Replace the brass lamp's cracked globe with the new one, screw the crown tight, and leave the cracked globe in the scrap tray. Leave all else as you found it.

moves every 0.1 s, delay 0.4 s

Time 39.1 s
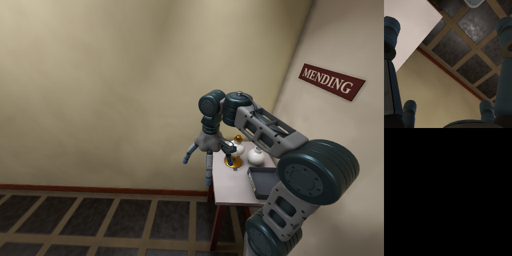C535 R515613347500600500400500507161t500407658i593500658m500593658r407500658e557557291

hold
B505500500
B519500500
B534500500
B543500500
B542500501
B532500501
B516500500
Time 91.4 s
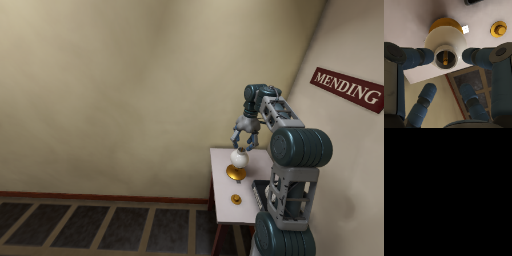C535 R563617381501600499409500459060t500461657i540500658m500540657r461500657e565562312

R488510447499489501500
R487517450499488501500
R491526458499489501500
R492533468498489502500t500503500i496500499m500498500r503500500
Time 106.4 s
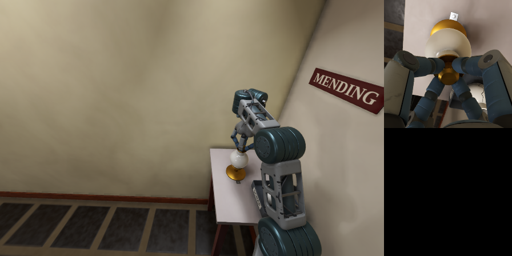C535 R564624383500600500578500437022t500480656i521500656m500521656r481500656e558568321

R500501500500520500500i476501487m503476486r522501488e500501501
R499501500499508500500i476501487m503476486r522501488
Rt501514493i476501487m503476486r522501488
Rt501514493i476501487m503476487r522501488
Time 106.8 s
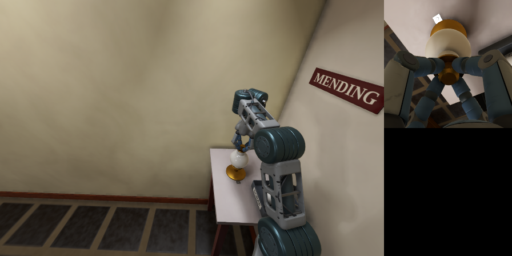C535 R564624383500600500518500402022t500480656i521500656m500521656r481500656e558568321

Rt501514493i476501487m503476486r522501488
R500502500500498500500t500508496i486500493m502486493r513500494
R500501500500495500500t500501500i499500500m500499500r501500500
R501501500500488500500t500498500i502500500m500502500r498500500
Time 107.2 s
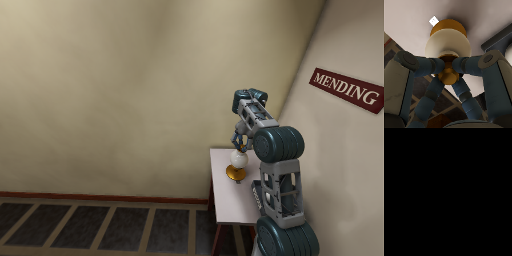C535 R564624383500600500506500400022t500480656i521500656m500521656r481500656e558568322

R501501500500479500500t500496500i504500500m500504500r496500500
R501501500500468500500t500493500i506500500m500506500r492500500
R500500500500456500500t500492500i508500500m500508500r491500500
R500500499500448500500t500494501i504500501m500505501r491500501
R500499499500445500500i502500501
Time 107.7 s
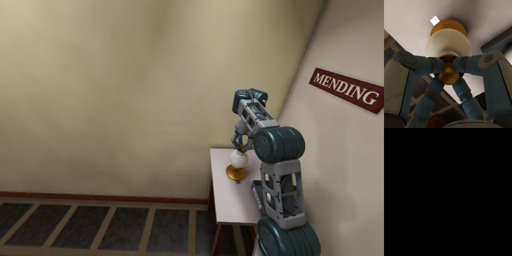C535 R564624383500600500513500401025t500479657i523500656m500523656r479500657e559568321

R500499500500446501500r499500501
R500499500500446501500r501500500
R501499500500446500500
R500499500500446500500
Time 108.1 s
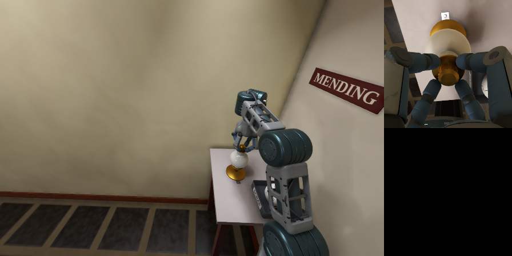C535 R564625383500600500567500426040t500471657i530500657m500530657r470500657e562568318

R499499501500446501500
R500499501500446501500
R502498500500446501500
R500498501500446501500
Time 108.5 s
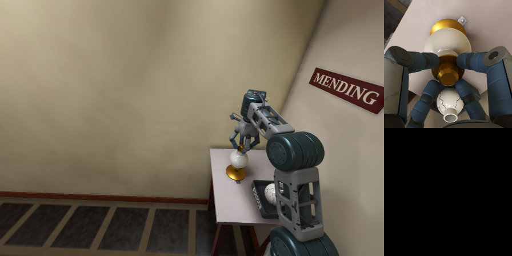C535 R564625383501600500600499496042t500470657i530500657m500530657r469500658e565568314

R500498501500446501500e508500499
R501498500500447500500
R500499500500447500500
R500500500500446500500
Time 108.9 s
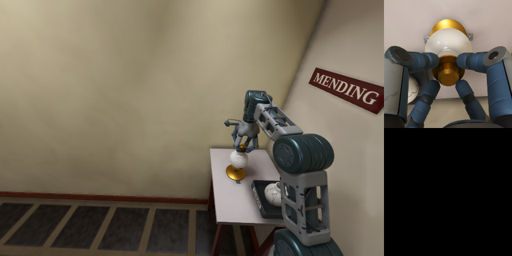C535 R564625383500600500572500569042t500470657i530500657m500530657r469500657e569568312

R500501501500446500500
R500501500500446500500
R500501500500446501500
R500500499500446501500
